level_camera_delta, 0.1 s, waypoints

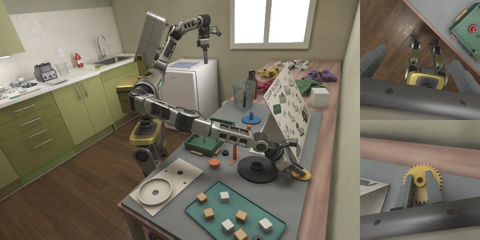R 407 610 620, 75 64 -14, -18 0 -98, 20. L 122 278 1248, 0 100 0, -10 0 -99, 110. Base. Camera 1589, -5 47 88, 99 12 0

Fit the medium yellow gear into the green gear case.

R498464501500501500480 L500500500 B500500500
